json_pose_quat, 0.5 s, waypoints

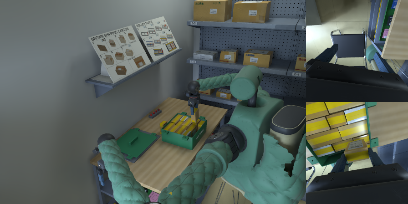R 562 -236 214, 4 -15 -99, 19 -97 15, 63. L 473 605 223, 0 0 -100, 0 -100 0, 110. Base. Camera -370 1120 1103, 64 -63 -44, -72 -69 -5
{"right": {"position": [0.562, -0.236, 0.214], "rotation": [0.075, 0.992, 0.097, 0.011], "gripper": 0.063}, "left": {"position": [0.473, 0.605, 0.223], "rotation": [0.001, 1.000, 0.000, -0.001], "gripper": 0.110}, "base": [0.000, 0.000, 0.000]}

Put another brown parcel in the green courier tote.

{"right": {"position": [0.512, -0.204, 0.213], "rotation": [0.081, 0.991, 0.101, 0.011], "gripper": 0.051}, "left": {"position": [0.474, 0.606, 0.223], "rotation": [0.000, 1.000, 0.000, -0.001]}}
